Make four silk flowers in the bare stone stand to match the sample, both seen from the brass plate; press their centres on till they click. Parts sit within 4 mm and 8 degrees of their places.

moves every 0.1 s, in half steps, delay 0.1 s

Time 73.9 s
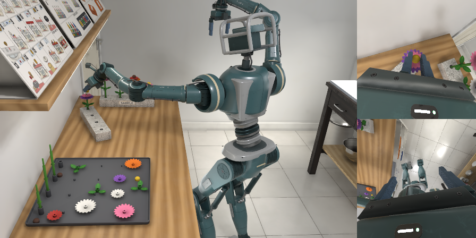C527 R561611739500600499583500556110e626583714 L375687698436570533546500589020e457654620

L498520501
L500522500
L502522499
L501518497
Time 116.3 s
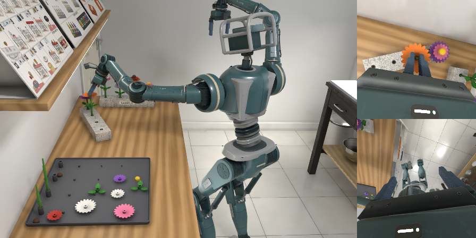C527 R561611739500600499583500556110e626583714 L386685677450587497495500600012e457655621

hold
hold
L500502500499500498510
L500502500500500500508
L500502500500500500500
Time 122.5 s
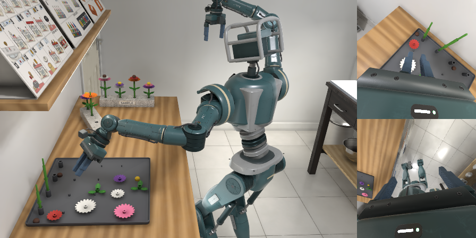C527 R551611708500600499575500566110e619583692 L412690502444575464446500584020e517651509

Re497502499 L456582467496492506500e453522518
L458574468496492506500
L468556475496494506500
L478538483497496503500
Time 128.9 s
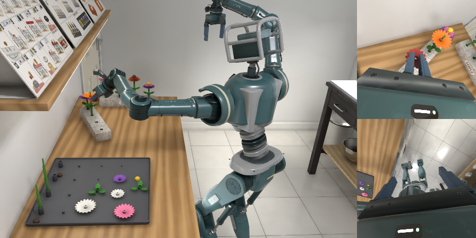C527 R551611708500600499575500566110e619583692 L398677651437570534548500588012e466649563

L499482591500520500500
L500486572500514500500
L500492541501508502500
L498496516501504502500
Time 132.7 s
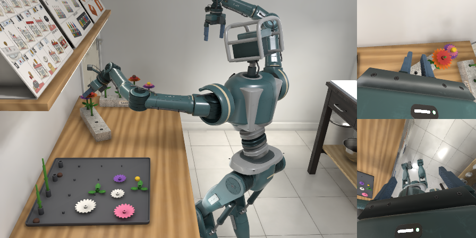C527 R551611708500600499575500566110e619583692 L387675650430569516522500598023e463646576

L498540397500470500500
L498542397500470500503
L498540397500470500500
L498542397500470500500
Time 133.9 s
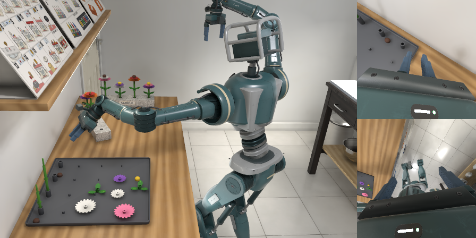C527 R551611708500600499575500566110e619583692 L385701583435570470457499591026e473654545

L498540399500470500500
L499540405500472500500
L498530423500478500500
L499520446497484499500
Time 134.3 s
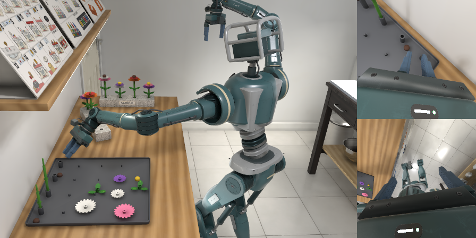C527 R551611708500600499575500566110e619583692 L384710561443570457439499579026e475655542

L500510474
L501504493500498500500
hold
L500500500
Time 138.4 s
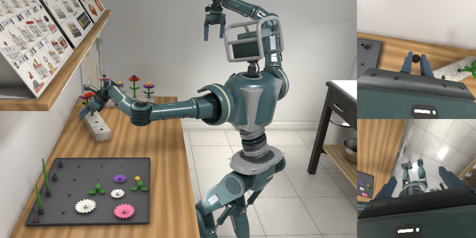C527 R551610708500600499575500566110e619582692 L388688625428570503505500600021e467652558

L511466597500530500500
L511466597502530499500
L512468599502530499500
L512470599501528502500e494484557
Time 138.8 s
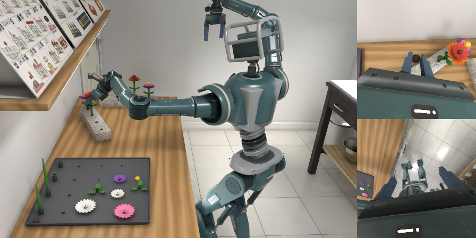C527 R551611708500600499575500566110e619582692 L390681646431570519527500596021e464651569

L511474597501528502500
L509476594500528500500
L508484575500522500500
L507494552500514500500
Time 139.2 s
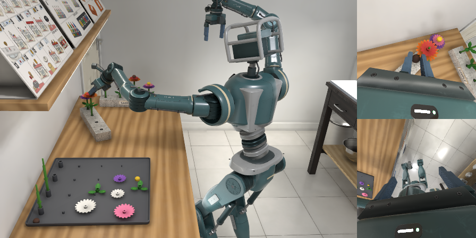C527 R551611708500600499575500566110e619583692 L393675667437570533547500588021e463648583

L503498527501508502500
L501500508
hold
hold
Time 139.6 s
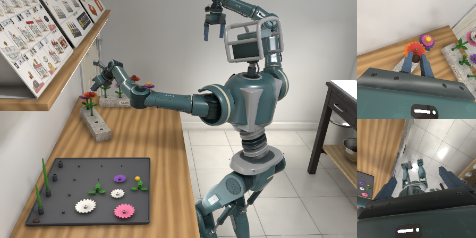C527 R551611708500600499575500566110e619583692 L394674674439569538553500585021e463648588

L484500509
L468500518499500498500
L464504522
L468508518
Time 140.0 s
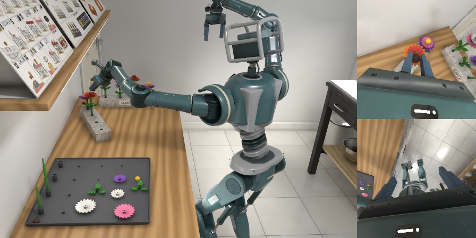C527 R551611708500600499575500566110e619583692 L390674676439570538553500585021e463648592

L482514510
L494518502
L500520500
L500520500
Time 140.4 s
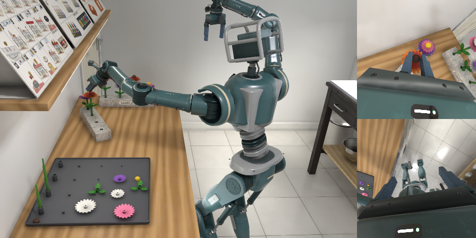C527 R551611708500600499575500566110e619583692 L386677678439570538553500585021e464649598

L500520500
L499522498
hold
hold
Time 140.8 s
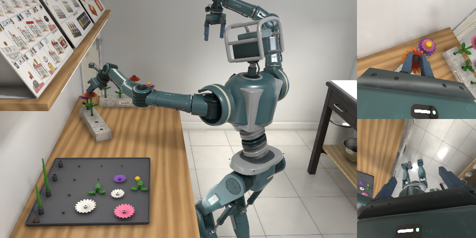C527 R551610708500600499575501566110e619583692 L386679679438569538553500585021e464650597

L497514499
L497504499
L497494499
L499486498
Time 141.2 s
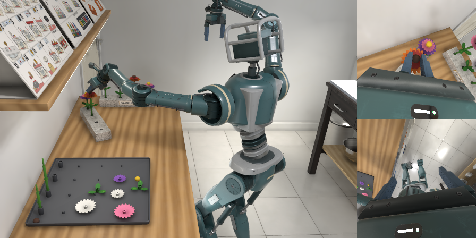C527 R551611708500600499575500566110e619583692 L386679679439569538553500585021e464650597

L500486500
hold
hold
L500500500
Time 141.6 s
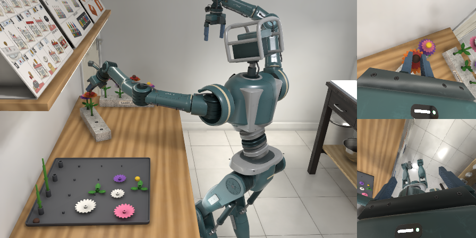C527 R551611708500600499575500566110e619583692 L386677678439570537553500585021e464649598

L500498500
L500486500
L504478498
L516482491
L528492484
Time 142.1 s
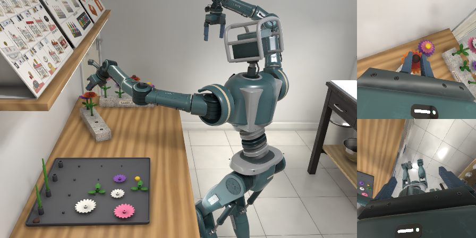C527 R551611708500600499575500566110e619583692 L386675678439570538553500585021e464648598

L533500480
L533506480
L521506489
hold
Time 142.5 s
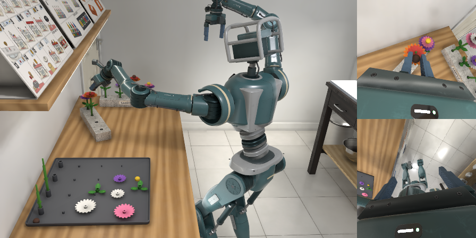C527 R551611708500600499575500566110e619583692 L393674674439570538553500585021e463648589

L500500500
hold
hold
hold
L482500510
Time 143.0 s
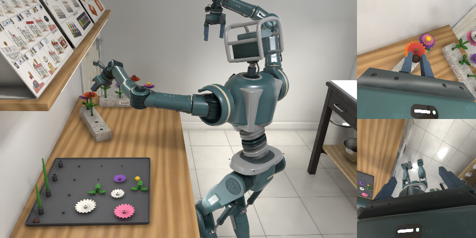C527 R551611708500600499575500566110e619583692 L394674674439570537553500585021e463648588

L467500518
L464504522
L470506517
L482510510
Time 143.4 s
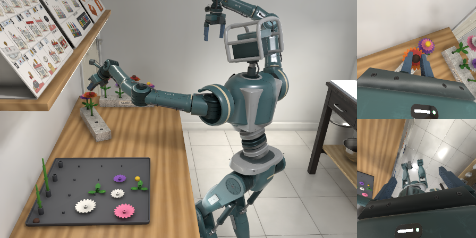C527 R551611708500600499575500566110e619583692 L387675678439570537553500585021e464648595

L493514503
L500516500
L500516500
hold
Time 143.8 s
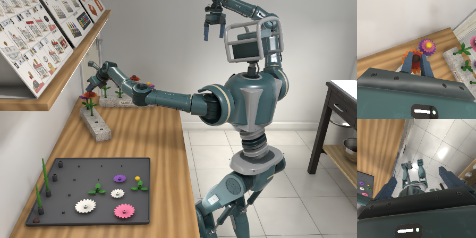C527 R551611708500600499575500566110e619583692 L386678678439570537553500585021e464649598

hold
hold
L502500499
hold
L500504500
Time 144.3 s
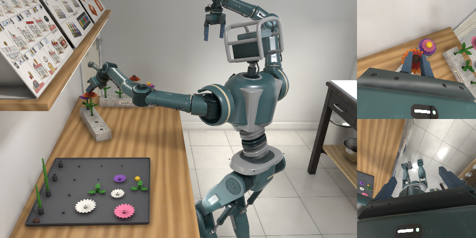C527 R551611708500600499575500566110e619583692 L386678678439570538553500585021e464649598

L500510500
L500514500
L499518498500500500500
L499520498
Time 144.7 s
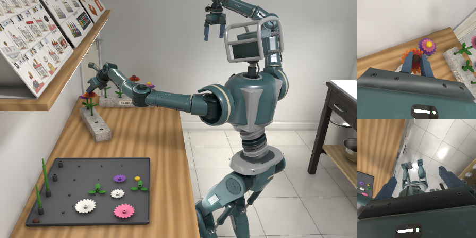C527 R551610708500600499575500566110e619583692 L386679679439569538553500585021e464650597

hold
L497522499
hold
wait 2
L497512497
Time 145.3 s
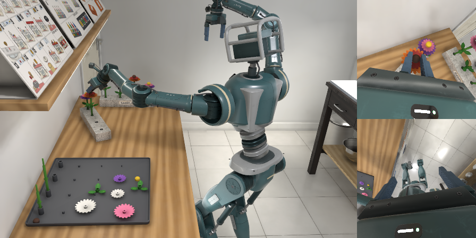C527 R551610708500600499575501566110e619583692 L386679679438568539553500585021e464650597

L497504497
L497502499
L500502500499500498510
hold
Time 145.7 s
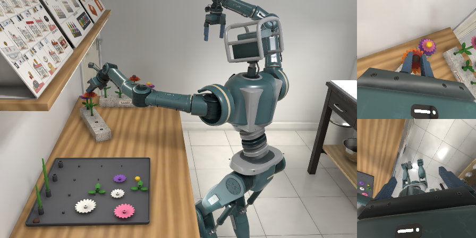C527 R551611708500600499575500566110e619583692 L386679678439569538553500585021e464650597

hold
hold
L500498500
L500490500
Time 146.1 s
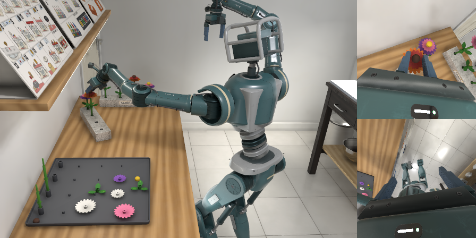C527 R551611708500600499575500566110e619583692 L386679678439570538553500585031e464650597

L500482500
L500480500
L500480500
hold
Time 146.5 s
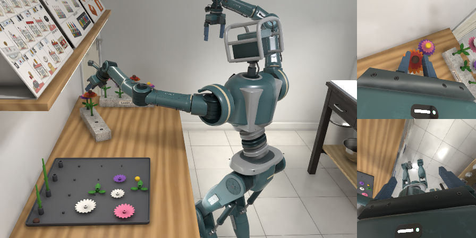C527 R551611708500600499575500566110e619583692 L386676678439570538553500585031e464649598

L500496500
hold
hold
L500500500500500500469
hold
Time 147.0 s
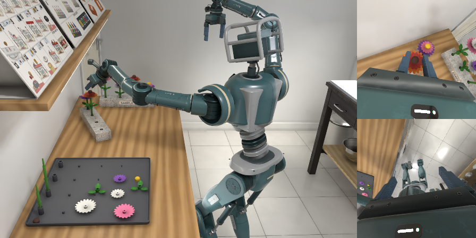C527 R551611708500600499575500566110e619583692 L386675678439570538553500585031e464648598

hold
hold
hold
hold
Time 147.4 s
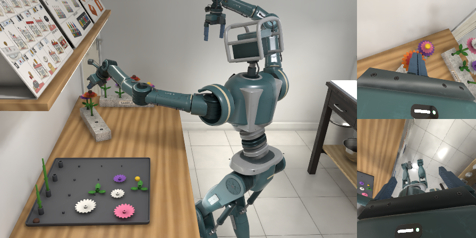C527 R551611708500600499575500566110e619583692 L386675678439570538553500585000e464648598

L500504500
L500510500
L500516500
L500518500
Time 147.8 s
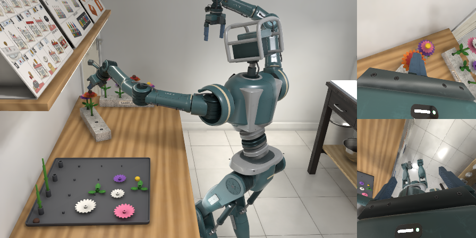C527 R551611708500600499575500566110e619583692 L386676678439570538553500585000e464648598

L500518500
L497524499
L497528499
hold
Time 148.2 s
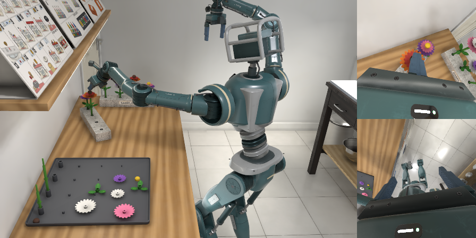C527 R551610708500600499575501566110e619583692 L386677679438568539553499585000e464649597

L497520497
L497510497
L497500497
L497490499
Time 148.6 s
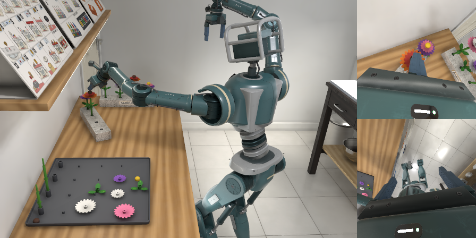C527 R551611708500600499575500566110e619583692 L386676679439569539553500585000e464649597

L498486501
hold
L500498500500500500531
hold
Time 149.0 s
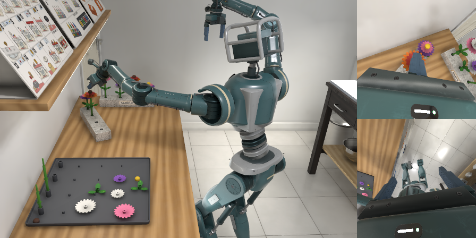C527 R551611708500600499575500566110e619583692 L386675679439570538553500585000e464648598

hold
hold
hold
hold
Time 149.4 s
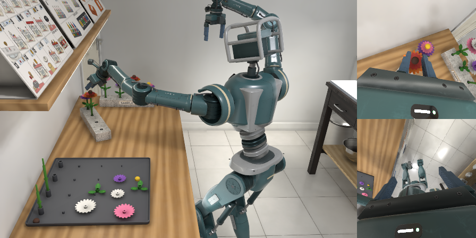C527 R551611708500600499575500566110e619583692 L386675679439570538553500585031e464648598

L500506500
L500514500
L500520500
L500520500
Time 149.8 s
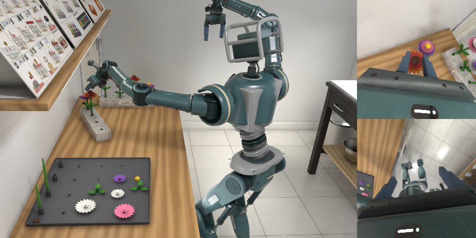C527 R551611708500600499575500566110e619583692 L386677678439570538553500585031e464649598

L500514500
hold
L500502500
L500500500500500500469
hold
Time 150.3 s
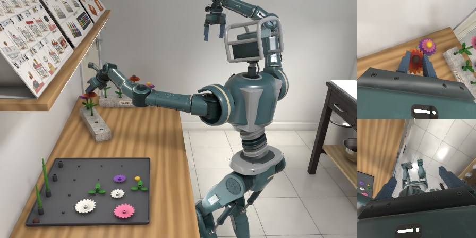C527 R551611708500600499575500566110e619583692 L386679678439570538553500585031e464650597

L500500500
hold
hold
L500492500
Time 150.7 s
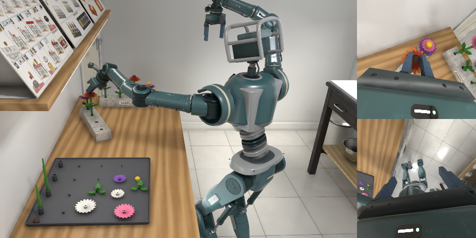C527 R551611708500600499575500566110e619583692 L386679678439570538553500585021e464650597

L500484500
L501486502
hold
hold
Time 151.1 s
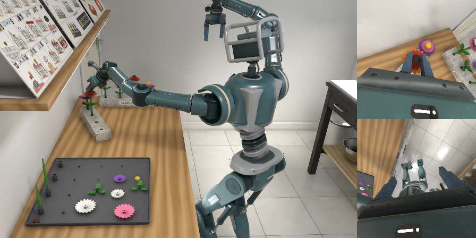C527 R551611708500600499575500566110e619583692 L386677679439570538553500585021e464649598

hold
L500504500
L500510500
L499514498
L499512498
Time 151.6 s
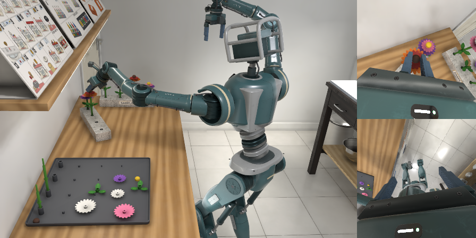C527 R551611708500600499575500566110e619583692 L386678679439570538553500585021e464650598

hold
L500504500500500500510
hold
L500504500
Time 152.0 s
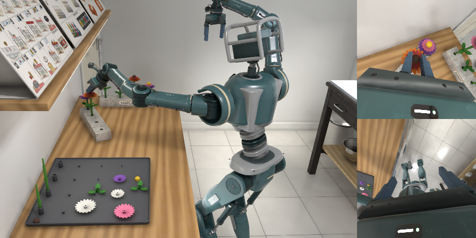C527 R551611708500600499575500566110e619583692 L386679678439570538553500585025e464650597

hold
L502496499
L503486497
L507474491500498500500e499484487
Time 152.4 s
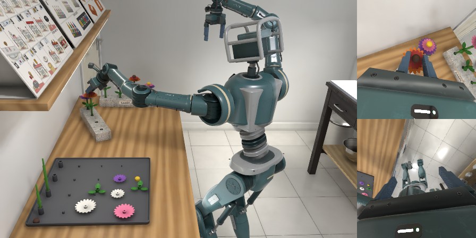C527 R551611708500600499575500566110e619583692 L386679678439570538553500585031e464650597

L514472472500494500500e497480462
L520474450500492500500
L525482425500488500500
L528488406500484500500
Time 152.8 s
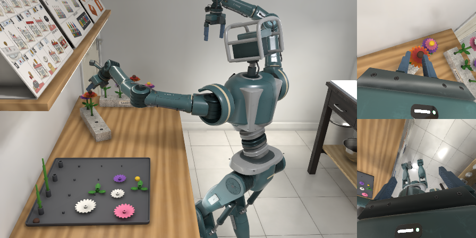C527 R551611708500600499575500566110e619583692 L389673671437569535549500587031e463647590

L524496397499482498500
L516502393499482498500
L510506394500482500500
L509510392500482500500
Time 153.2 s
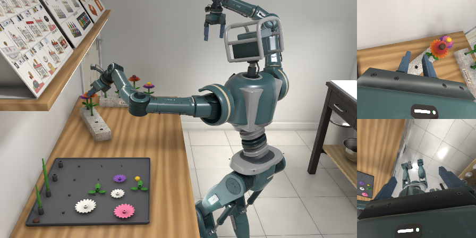C527 R551611708500600499575500566110e619583692 L394673649433569527537500593031e464648570

L507512393499482498500
L505512394499482498497
L503514394499482498500
L503516394500482500500
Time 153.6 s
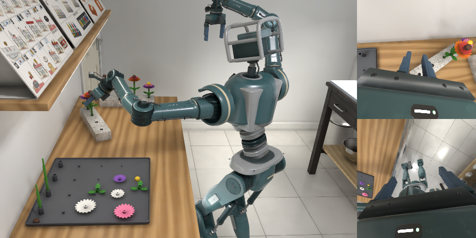C527 R551611708500600499575500566110e619583692 L395675625430570518524500597028e469650553

L504516396500482500500
L503514394500482500500
L501516395499482498500
L501518393499482498500
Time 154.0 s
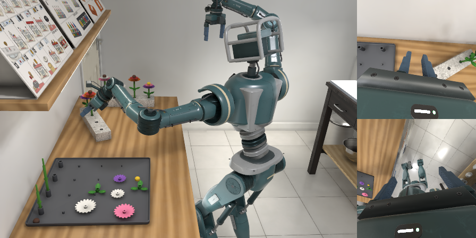C527 R551611708500600499575500566110e619583692 L395678603429570508511499599028e477652539

L500516396498482501500
L499516394498482501500
L497516395500482500500
Re500498500 L497516395500482500500e539508464
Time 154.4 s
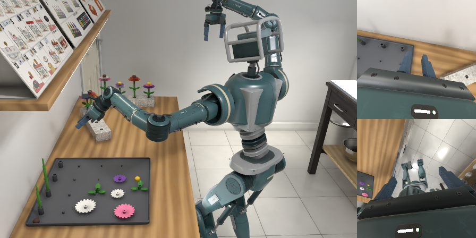C527 R551611708500600499575500566110e619583692 L395682580428570498498500600028e486653528

L497518395500482500500
L495518396500482500500
L496520393499482498500
L494518394500482500500
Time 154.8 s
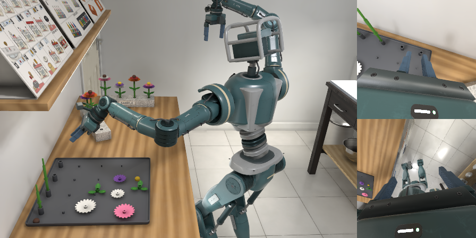C527 R551611708500600499575500566110e619583692 L394686558429570489484500599028e494654521

L495516396500482500500
L495516396500482500500e521504487
L493518396500482500500e516506491
L493518396500482500500e508504494
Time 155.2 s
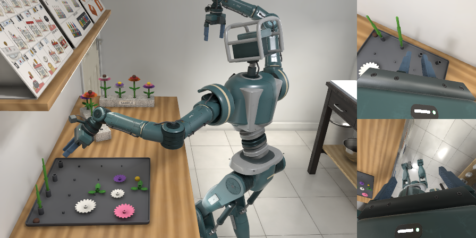C527 R551611708500600499575500566110e619583692 L392690535431570480471500596028e500654517

L492518395500482500500e509504496
L492518395498482501497
L492518399498482501497
L492518404500482500500
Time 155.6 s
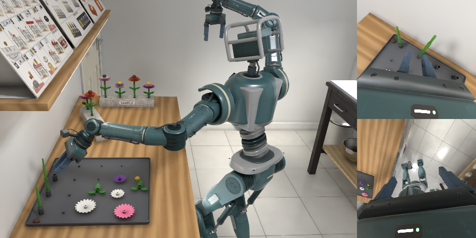C527 R551611708500600499575500566110e619582692 L391694512435570471459500591025e501655516

L492512425500486500500
L496508445500490500500
L499504472
hold
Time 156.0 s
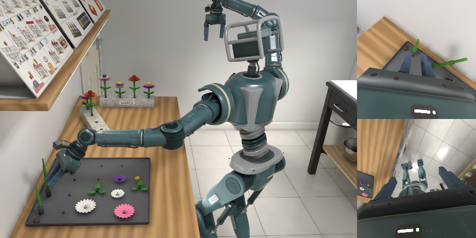C527 R551611708500600499575500566110e619582692 L389696497438570465450499587025e499654518

hold
hold
hold
L489518494
L476536489
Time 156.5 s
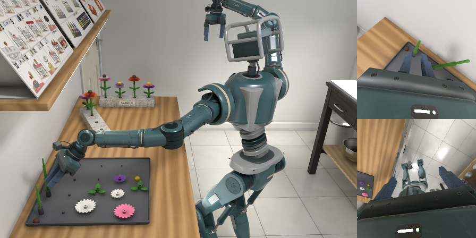C527 R551611708500600499575500566110e619582692 L389696497438570465451500587025e499654518

L467548484
L466548482
L471538484
L477524488
